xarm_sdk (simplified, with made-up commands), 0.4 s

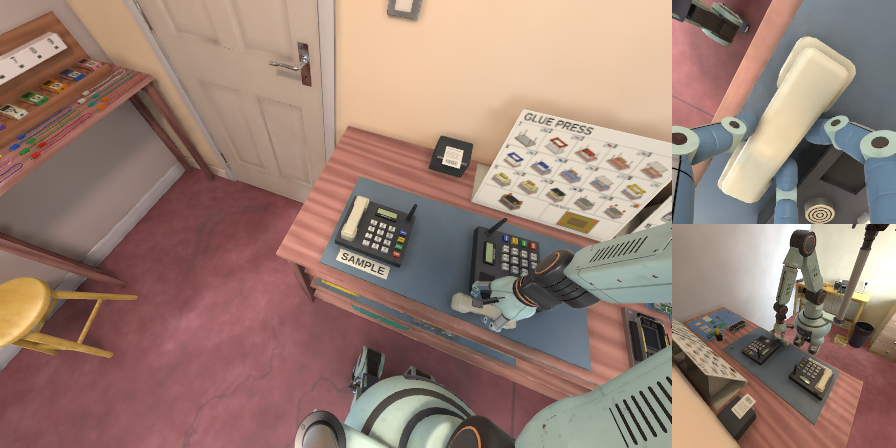R 289 -81 856, -1 0 -100, 100 4 -1, 38, tips 0 -31 147, 20 15 145, -20 15 145. Base. Camera 33 235 1508, 44 18 -88, 38 -92 0
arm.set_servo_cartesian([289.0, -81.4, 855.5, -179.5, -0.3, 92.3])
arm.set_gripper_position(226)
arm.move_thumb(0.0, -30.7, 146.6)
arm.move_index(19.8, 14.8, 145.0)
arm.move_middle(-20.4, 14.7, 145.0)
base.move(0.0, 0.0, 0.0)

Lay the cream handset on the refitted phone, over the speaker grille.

arm.set_servo_cartesian([337.9, -112.8, 906.6, -179.1, -0.1, 92.8])
arm.set_gripper_position(136)
arm.move_thumb(0.0, -20.4, 143.6)
arm.move_index(14.8, 6.8, 143.0)
arm.move_middle(-16.4, 7.7, 143.0)
base.move(0.0, -0.1, 0.0)
